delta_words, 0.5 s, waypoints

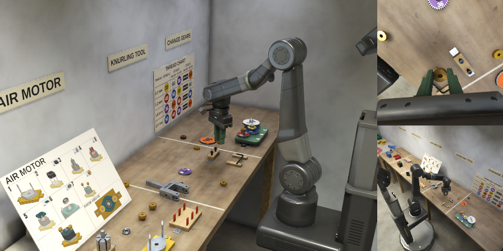R 140 718 1625, 0 100 -1, -51 0 86, 26. Base. Camera 836, 0 37 93, 100 -1 0

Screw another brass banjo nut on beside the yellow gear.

R right 77 away 129 ccw 31 close 26 B500500500
